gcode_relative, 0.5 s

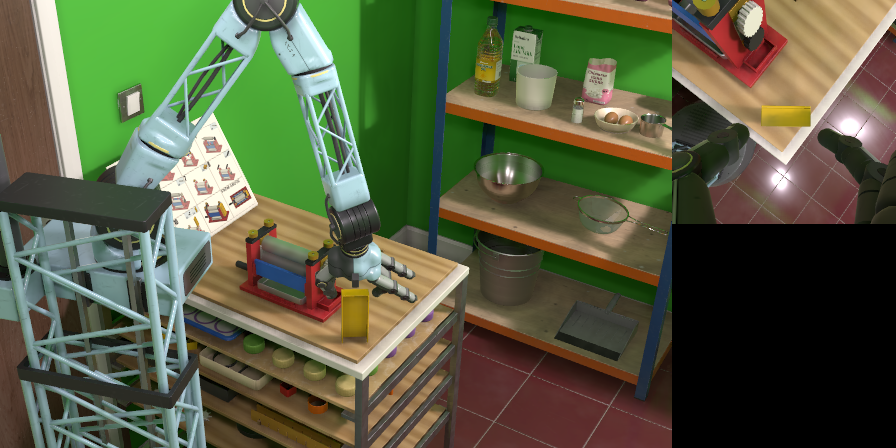R 278 -407 170, 40 10 -91, 28 -96 3, 77, tips 0 -51 175, 30 125 157, 0 49 178, -30 125 157. Base. Camera -1364 -823 1347, 83 23 -51, 27 -96 0

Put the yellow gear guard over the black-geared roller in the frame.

G91 G1 X14.5 Y3.2 Z4.8 A-3.9 B13.5 C0.1 S77.6
